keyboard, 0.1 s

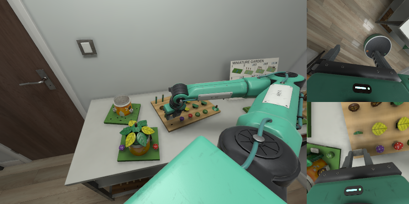R 103 515 437, -7 98 18, 92 0 39, 33. L -585 286 -150, 0 100 0, 79 0 61, 110. Base. Head -38 42. Camera 601, 0 67 74, 100 0 0

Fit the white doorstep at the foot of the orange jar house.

R> a24 r4 w10 e1 x10
